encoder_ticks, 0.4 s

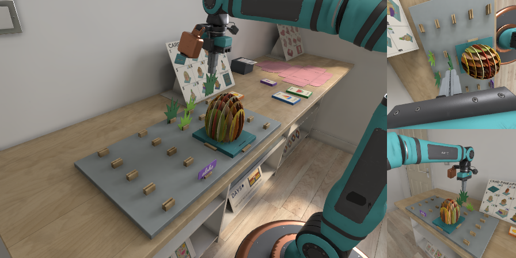R joints -13 -5 96 0 88 -95, 594 123 241, 0 0 -100, -95 -31 0, 1. Camera -91 628 520, 71 -46 -53, -51 -86 6
1900,1993,3144,2048,3053,967,1

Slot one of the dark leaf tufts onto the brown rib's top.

1873,1913,3131,2047,3146,994,0
